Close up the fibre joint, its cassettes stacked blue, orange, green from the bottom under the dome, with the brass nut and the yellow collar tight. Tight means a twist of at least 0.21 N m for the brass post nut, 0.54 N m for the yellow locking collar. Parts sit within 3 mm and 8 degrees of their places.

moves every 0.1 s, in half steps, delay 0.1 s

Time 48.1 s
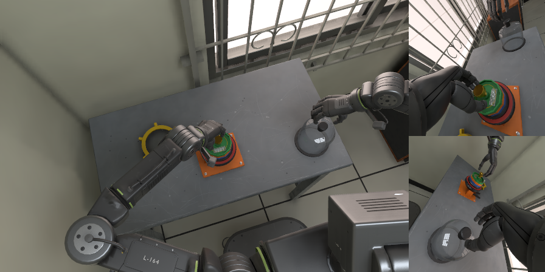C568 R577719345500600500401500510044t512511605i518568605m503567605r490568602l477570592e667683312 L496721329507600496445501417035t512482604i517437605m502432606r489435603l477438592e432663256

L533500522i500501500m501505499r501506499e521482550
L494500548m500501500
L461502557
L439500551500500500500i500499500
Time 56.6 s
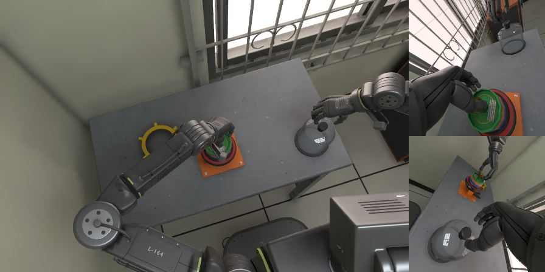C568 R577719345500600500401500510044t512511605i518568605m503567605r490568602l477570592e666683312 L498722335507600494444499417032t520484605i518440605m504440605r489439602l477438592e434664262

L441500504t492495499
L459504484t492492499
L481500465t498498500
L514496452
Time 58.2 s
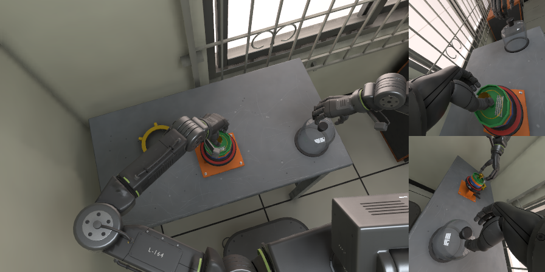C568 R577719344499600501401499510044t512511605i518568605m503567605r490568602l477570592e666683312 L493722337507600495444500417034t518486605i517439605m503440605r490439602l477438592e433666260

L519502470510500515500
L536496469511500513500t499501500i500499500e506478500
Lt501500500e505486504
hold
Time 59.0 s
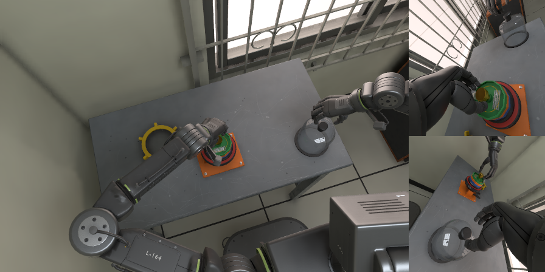C568 R577719345500600500401500510044t512511605i518568605m503567605r490568602l477570592e666683312 L494723333501600500444500417036t512485604i518436606m503437605r490436602l477435592e433663259

Lt500489500i500512500m500511500r500511500l500510500
Lt500495500i500503500m500501500r500506500l500506500
Lt501485497i500507498m500504499r500506500l500506500
Lt502475491i500512495m500504497
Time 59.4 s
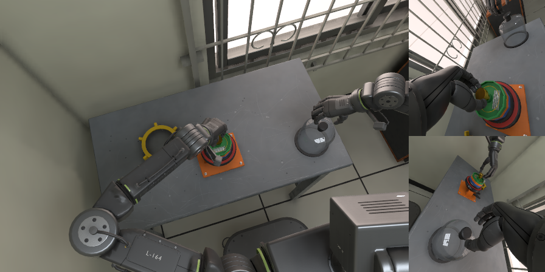C568 R577719345500600500401500510044t512511605i518568605m503567605r490568602l477570592e666683312 L494722333501600500444500417025t513479605i518442606m503443606r490444602l476442592e433663259

Lt503469487i499517494m500508497
Lt503471488
Lt503471487i499518494m501507498r500502500l501503500
L502500501499522502500
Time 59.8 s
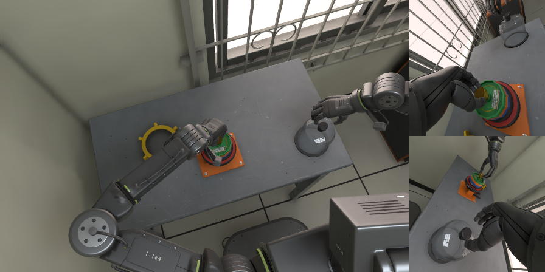C568 R577719345500600500401500510044t512511605i518568605m503567605r490568602l477570592e666683312 L494723333501600500444500417020t512476604i517443605m503444604r490447602l476444592e433663259

L500500500499562502500
L502500501499604502500m500508497
L504500501500632500500
L504500501501640496500e523540571
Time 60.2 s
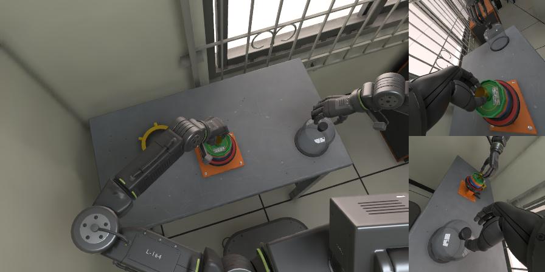C568 R577719345500600500401500510044t512511605i518568605m503567605r490568602l477570592e666683312 L494723333498600499414497449019t516475604i518442605m503445604r490448602l477447592e433667263

L504500499502636494500
L507500498502620494500t497473488i499520493
L507498498501594496500
L506498495501568498500t493474488
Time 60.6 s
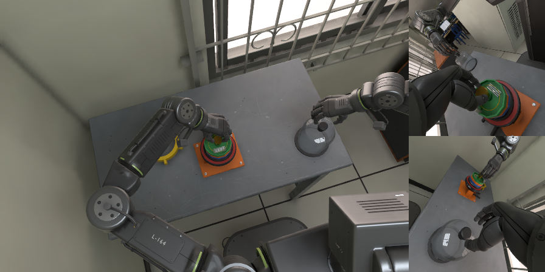C568 R577719345500600500401500510044t512511605i518568605m503567605r490568602l477570592e666683312 L494723334500600500401500514018t521475603i518442605m502446604r490448602l477447592e438672274

hold
L502500501500520500500t491474488i499517494
Lt497475489i499514496m501508498r500502500l500502500e507496510
Lt498474488
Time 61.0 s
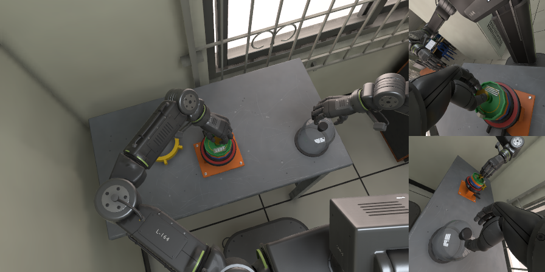C568 R577719344500600500401500510044t512511605i518568605m503567605r490568602l477570592e666683312 L494722333500600500405500530013t519472603i519448604m503446604r490449602l477447592e440673277

hold
hold
L501508502500500500500t498474488i498513495
L501508502500498500500t497480492i498509497m501505498r500497500l499497500
L501508502500496500500t494496498i499499499m500497499r500491500l500492500
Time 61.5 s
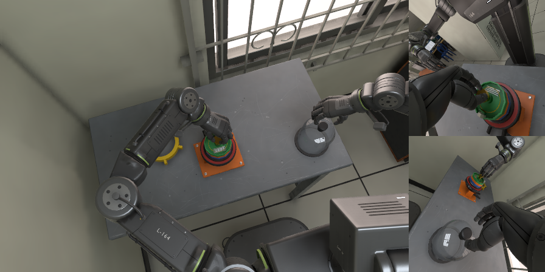C568 R577719345500600500401500510044t512511605i518568605m503567605r490568602l477570592e666683312 L494722333500600500405501531012t520472603i518448605m503446605r490450602l477449592e440672278

L501508502502488501500t493510501i500490501m500491500r500488500l500489500
L501508502501454502500t492514502i500488501m500490501r500488500l500491500
L502506501501414502500t491516502i499488501r500493500l500492499
L501504498500384500500t492513500i499495500e460484422
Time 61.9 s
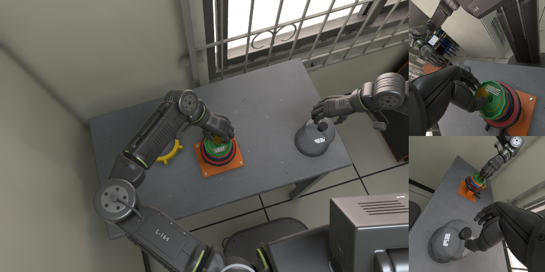C568 R577719345500600500401500510044t512511605i518568605m503567605r490568602l477570592e666683312 L494723334499600500402499518030t515481604i518438605m503438605r490438602l477438592e439672276

L500496494501376498500t498504500i500499500
L500494494503408497500t501499500i500501500l500499500
L501496496504448495500
L502498499i500501500
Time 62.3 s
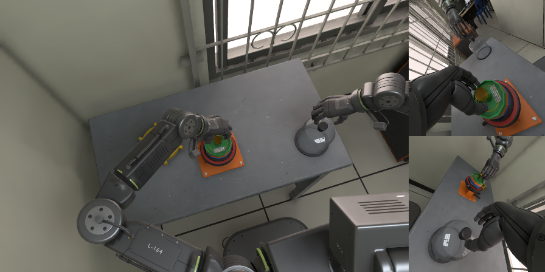C568 R577719345500600500401500510044t512511605i518568605m503567605r490568602l477570592e666683312 L494723333499600500410499457038t512486605i518436605m503436606r490436602l477434591e433669264

L502500501501494498500
hold
hold
hold
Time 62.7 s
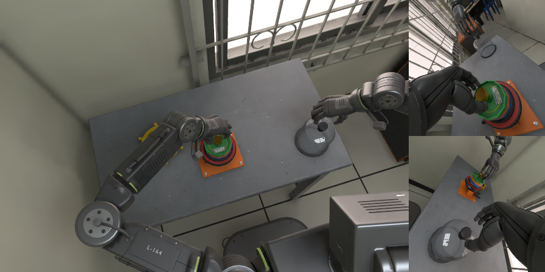C568 R577719345500600500401500510044t512511605i518568605m503567605r490568602l477570592e666683312 L494723333500600500411500454037t512486605i518436605m503436606r490436602l477434592e433669263

Lt500494500i500505500m500506500r500506500l500506500
Lt500489500i500511500m500512500r500512500l500512500
Lt501495500i500502500m500502500r500506500l500506500
Lt501485496i500507498m500504498r500505500l500505500
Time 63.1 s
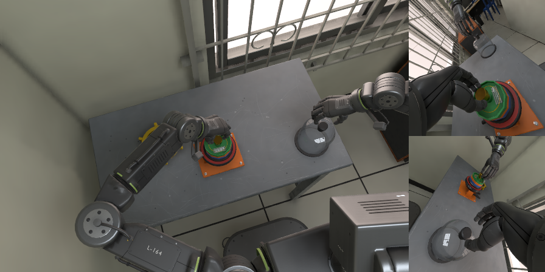C568 R577719345500600500401500510044t512511605i518568605m503567605r490568602l477570592e666683312 L494723333500600500411500454024t512480605i518443606m503444606r490445603l477443592e433669263

Lt503475491i500511496m500504497
Lt504469487i499516495m501508497
hold
Lt503471487i499518494m500507498r500502500l500502500
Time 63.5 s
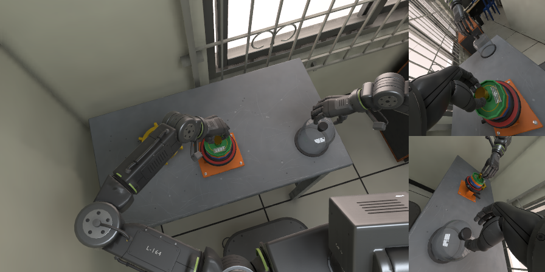C568 R577719345500600500401500510044t512511605i518568605m503567605r490568602l477570592e666683312 L494723333500600500411500454020t513476604i517443605m504445604r490446603l477445592e433669263

L502498499500522500500m500507498
L502498499499564502500e516510540
L504498499500596500500
L504498499500610500500
L505498497501598498500e536514571
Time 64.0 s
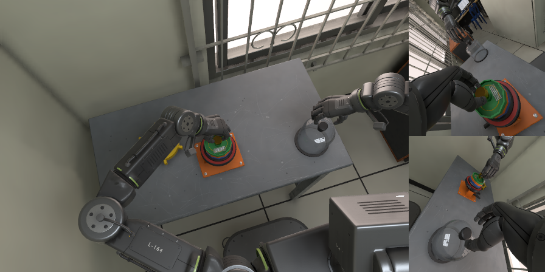C568 R577719345500600500401500510044t512511605i518568605m503567605r490568602l477570592e666683312 L494723333499600500402499478019t516476604i517442605m503446604r490448603l477446592e435670267

L506498495501578498500t496473488i500519494
L506496495500554500500t493473489
L503496497500532500500t491473489
hold
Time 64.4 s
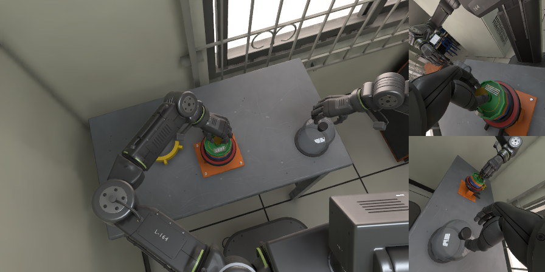C568 R577719345500600500401500510044t512511605i518568605m503567605r490568602l477570592e666683312 L494723333500600500403500524017t521475603i518444605m503446604r490448603l477446592e439672276

Lt490474488i499516494m501508497
hold
Lt488474488
Lt494480492i499512496m501506497
L504498501500500500500t496493498i500504499m501502499
Lt500501500i500499500m500499500r500499500l500499500
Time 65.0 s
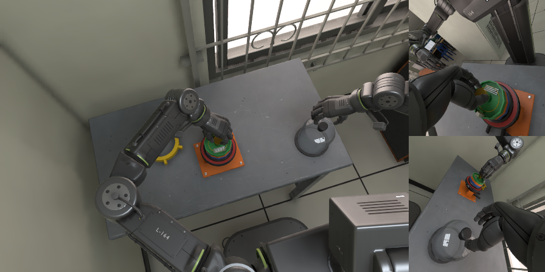C568 R577719345500600500401500510044t512511605i518568605m503567605r490568602l477570592e666683312 L494723333500600500405500530018t521474604i518444605m502445604r490448603l477446592e440672277

L504498501500498500500i500499500r500498500l500498500
L502498501500488500500t499501500i500498500m500498500r500497500l500497500
L500498500500454500500t498501500i500498500m500497500r500497500l500497500
L500498500500414500500t497506500i500494500m500494500r500493500l500493500e469488443
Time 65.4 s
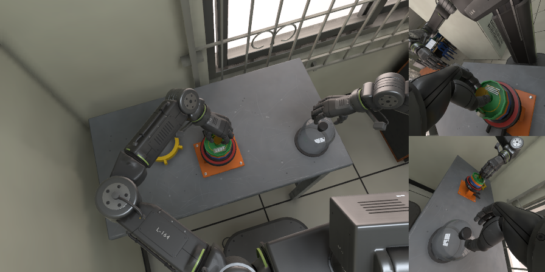C568 R577719345500600500401500510044t512511605i518568605m503567605r490568602l477570592e666683312 L494723334500600500403500523023t523478604i519441605m503443605r490445603l477444592e439672276

L499498498500384500500t492509500i499493500m500494500r500490500l500491500
L499498498500378500500t490509500i499495500m501495501r500492500l500492500
L499496496502408499500t493504500i499499500e479476444
L501496496503448497500t497500500
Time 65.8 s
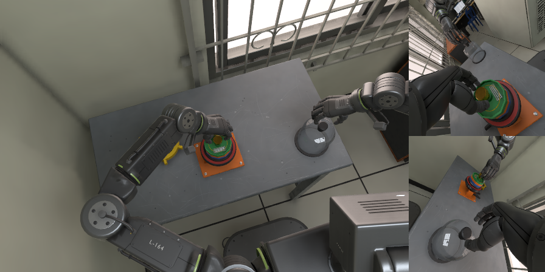C568 R577719345500600500401500510044t512511605i518568605m503567605r490568602l477570592e666683312 L494723334499600499405498468037t515486604i518435605m503437605r490436603l476435592e435670267

hold
hold
hold
Lt499500500
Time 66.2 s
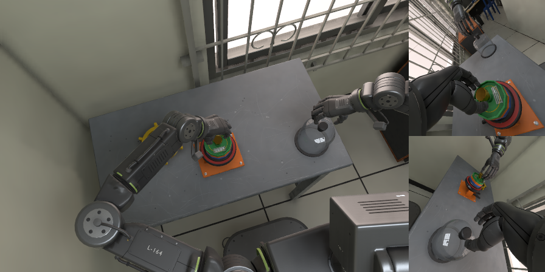C568 R577719345500600500401500510044t512511605i518568605m503567605r490568602l477570592e666683312 L494723334500600500411500454036t513485604i517436605m503437605r490436603l476434592e433668263

Lt499495500i500505500m500506500r500506500l500506500
Lt499489500i500511500m500512500r500512500l500511500
Lt500493501i500507501m500506500r500506500l500506500
Lt501491499i500504499m500502499r500505499l501505500
Lt502481494i500508497m500502498r500502499
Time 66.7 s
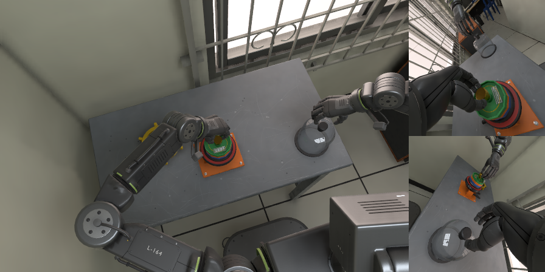C568 R577719345500600500401500510044t512511605i518568605m503567605r490568602l477570592e666683312 L494722333500600500411500454023t512479605i518443606m503445606r490444603l476443592e433668263

Lt504470487i500515494m500506497
Lt503471487r500501500l500501500
Lt503471487i499518494m500508497r500503500l500503500
L504498499500524500500i499519494
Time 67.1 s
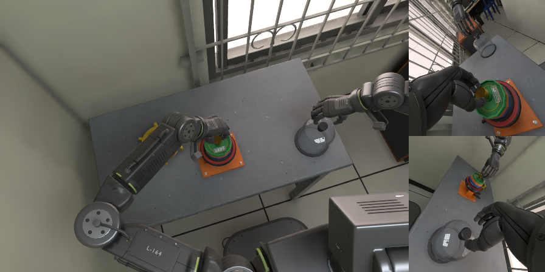C568 R577719345500600500401500510044t512511605i518568605m503567605r490568602l477570592e666683312 L494723333500600500411500454020t513476604i518442605m503445604r490446602l477444592e433668263

L504500499499564502500t503472488
L504500499500596500500e527522566
L506498500500608500500
L506498500501598498500
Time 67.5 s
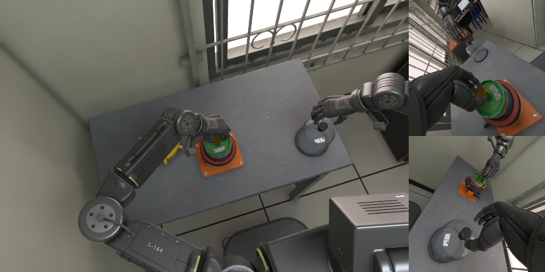C568 R577719345500600500401500510044t512511605i518568605m503567605r490568602l477570592e666683312 L494723333499600500402499478019t516475604i519442605m502446604r490449602l477447592e435670267

L505498497501580498500t496472488
L506498495500556500500
Lt490473488i498520493
hold
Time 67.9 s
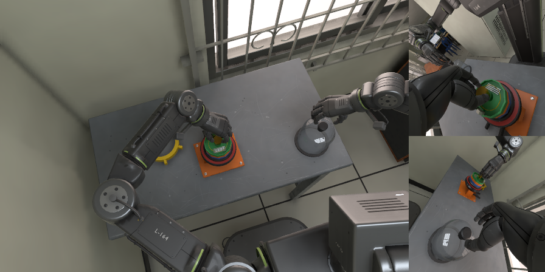C568 R577719345500600500401500510044t512511605i518568605m503567605r490568602l477570592e666683312 L494723334500600500403500524017t522475604i518442605m502448604r490449602l477447592e439672276

L502500499500506500500t489472488
hold
Lt489473487m502508497
Lt495479492i500514496m501506498
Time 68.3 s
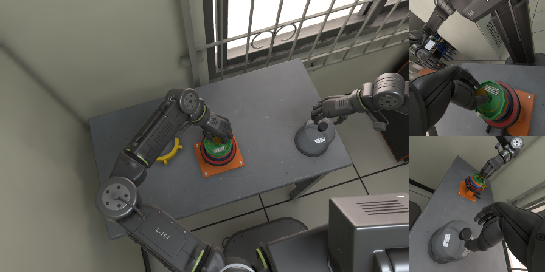C568 R577719345500600500401500510044t512511605i518568605m503567605r490568602l477570592e666683312 L494722333500600500405500530018t520475604i516443605m503446604r490449602l477447592e440673278

Lt496493498i500505499m501502499
Lt500501500i500499500m499500500r500499500l500499500
Li500499500m500499500r500498500l500498500
Lt499501500i500498500m500498500r500497500l500497500
Lt498501500i500498500m500497500r500497500l500497500
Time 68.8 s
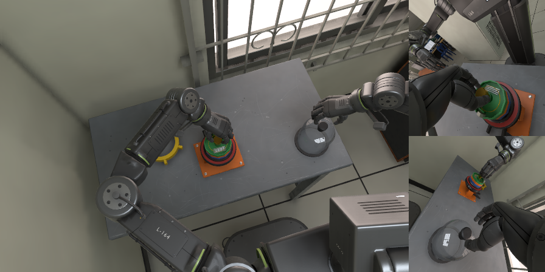C568 R577719345500600500401500510044t512511605i518568605m503567605r490568602l477570592e666683312 L494723333500600500405500531023t522478604i517441605m502445604r489447602l477445592e440673278

Lt497506500i500494500m500494500r500493500l500493500
Lt493508500i500493500m500493501r500490500l500490500
L501498498t492508500i501496500m501494501
Lt494503500i501500500
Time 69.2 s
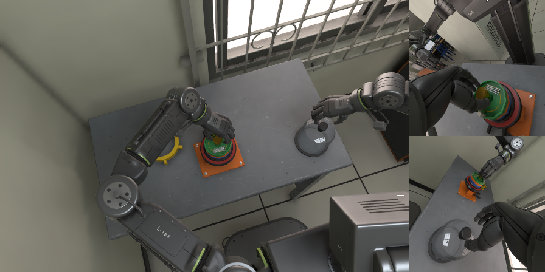C568 R577719345500600500401500510044t512511605i518568605m503567605r490568602l477570592e666683312 L495723334500600500405500531036t516485604i517435605m502438605r489438602l477436592e440673278

hold
hold
L501500498500476500500e492492485
L499500498500454500500
L499498498500434500500
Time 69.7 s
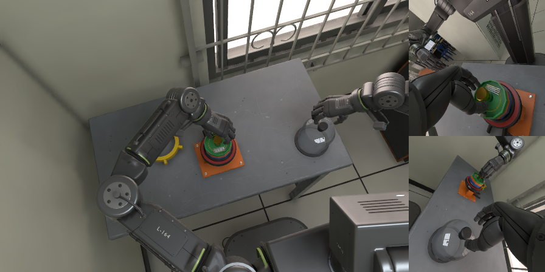C568 R577719345500600500401500510044t512511605i518568605m503567605r490568602l477570592e666683312 L495723334500600500403500525037t513485604i518436605m503437605r489436602l477435592e439672276

L499496498501432498500
L499498496501450498500
L499498498501472498500
hold
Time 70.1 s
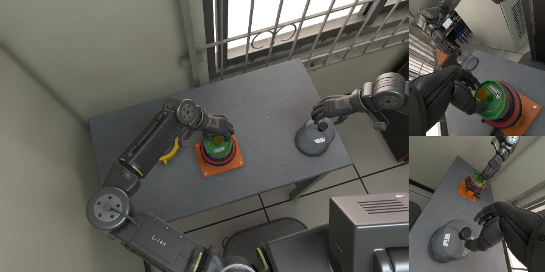C568 R577719345500600500401500510044t512511605i518568605m503567605r490568602l477570592e666683312 L494723334500600500400500494037t513485604i518437605m503437605r489436602l477435592e436671271

hold
hold
hold
Lt500494500i500506500m500505500r500505500l500505500
Lt500489500i500512500m500511500r500511500l500511500
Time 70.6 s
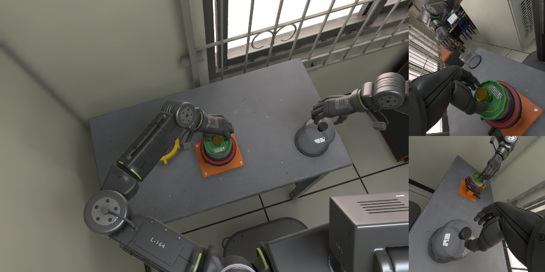C568 R577719345500600500401500510044t512511605i518568605m503567605r490568602l477570592e666683312 L494723334500600500401500490036t513485604i518437605m503437605r489436602l477435592e436671269

Lt500495500i500503500m500501500r500506500l500506500
Lt501484496i500508498m500504499r500506500l500506500
Lt503472489i499514494m500505497l500502500
Lt504465483i499519492m501510496
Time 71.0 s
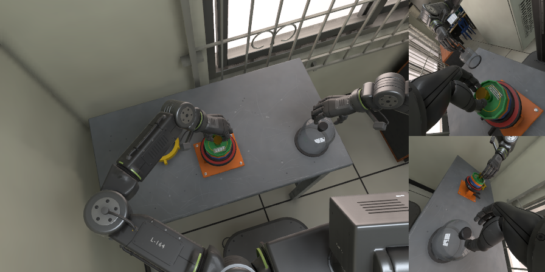C568 R577719345500600500401500510044t512511605i518568605m503567605r490568602l477570592e666683312 L494723334500600500401500490023t513478604i518443605m503442605r489445602l477443592e436671269

Lt504467485i499519493
Lt505467484i499522492m501507498r500502500l500502500
Lt505468485
Lm500507498
L504498499500508500500
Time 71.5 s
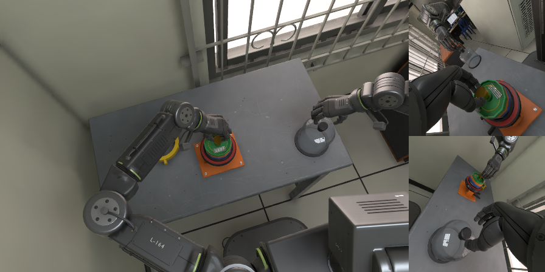C568 R577719345500600500401500510044t512511605i518568605m503567605r490568602l477570592e666683312 L494723334500600500401500490019t512476604i517442605m504445604r489448602l477446592e436671269

L504498499500524500500e511496520
L504498501500538500500
L505498504502548501500
L506498502502550501500
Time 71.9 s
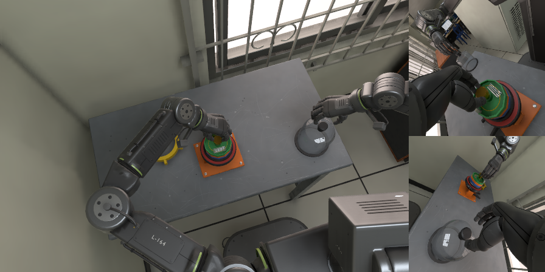C568 R577719345500600500401500510044t512511605i518568605m503567605r490568602l477570592e666683312 L494723334500600500400500506019t515475604i517442605m503447604r489448602l477446592e437671273

L508498502500550500500
L508498502500540500500
L506498500500526500500t498468484i501523492m501504498
hold
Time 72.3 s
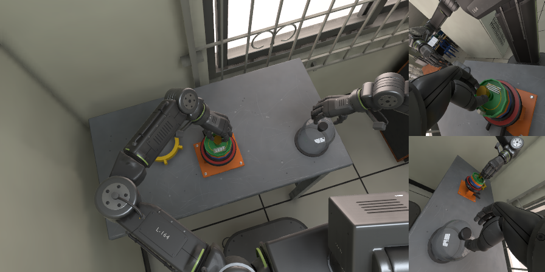C568 R577719345500600500401500510044t512511605i518568605m503567605r490568602l477570592e666683312 L494723335500600500404500528017t520475604i516442605m503449603r489448602l477446592e440672278

Lt494468484
hold
hold
L503506497t501473487m500505499r500501500l500501500
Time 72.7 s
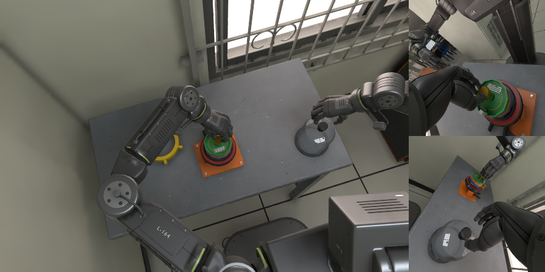C568 R577719345500600500401500510044t512511605i518568605m503567605r490568602l477570592e666683312 L495721335500600500405500530008t509469602i519446605m504451602r489448602l477446592e441672278

L501510496t507473486i498519493m500504499r500503500l500504500
Lt505489495m500506499
L492508500500502500500t503492496m500505498
L492508498500510500500t503494497r500501500e508488509
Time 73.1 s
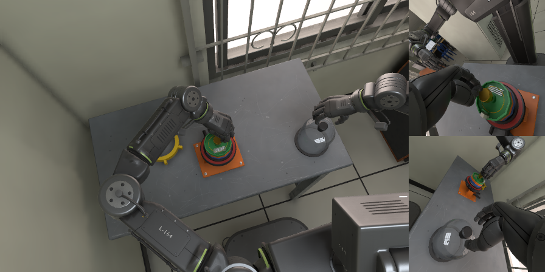C568 R577719345499600500401499510044t512511605i518568605m503567605r490568602l477570592e666683312 L496722334500600500405500530000t513451595i519451604m503452603r489451602l477450592e441672279

L494508498500520500500t500521509i498498502m500497502r500498500l500497500e514482517
L494508498501528502500e519474520
L494508498501530502500e521478523
L495510496499530502500t500514505i499499501e524472524
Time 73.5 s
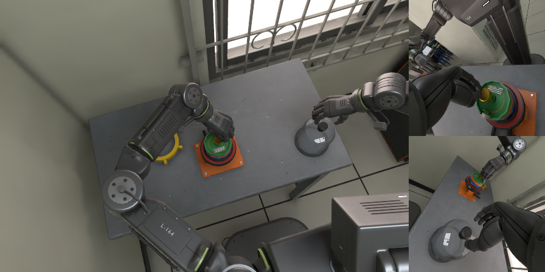C568 R577719345500600500401499510044t512511605i518568605m503567605r490568602l477570592e666683312 L496721334500600500409500542000t513461600i517449605m503449605r489449602l477447592e443669281

L496512499500526500500t500515505e525468522
L494512498500520500500t500517506e520474516
Lt500519506
Lt499521506
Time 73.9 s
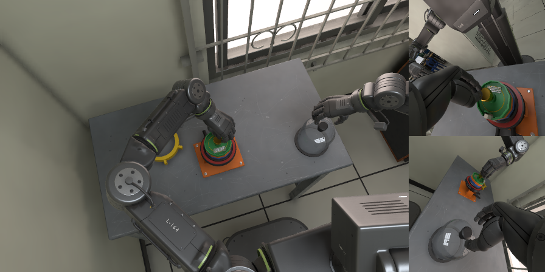C568 R577719345499600500401499510044t512511605i518568605m503567605r490568602l477570592e666683312 L496721334501600500415500552001t513462601i517448606m503449605r489449602l477447592e447664284

Lt499524506i500502500
Lt499526505
L494514500t499527505i501502499
L494510500499498502500t500534503i501496499m500495500r500495500l500495500
L494504500500494500500t500542501i501489499m500489500r500490500l500489500
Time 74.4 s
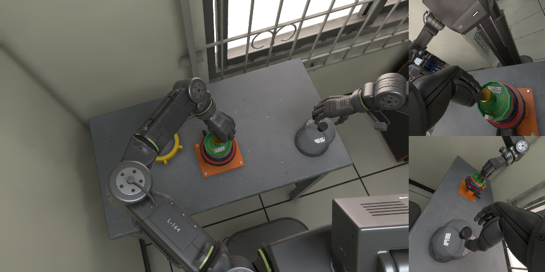C568 R577719345499600500401499510044t512511605i518568605m503567605r490568602l477570592e666683312 L496721334500600500415500553003t513464602i517449606m503449605r489449602l477447592e447663284

L494500500500484500500t500545498i501486499m500488500r500490500l500488500
L494496498501470498500t500523498i500491500r500491500
L497486495500450500500t500491499
L498490491500432500500t501480501e468486451
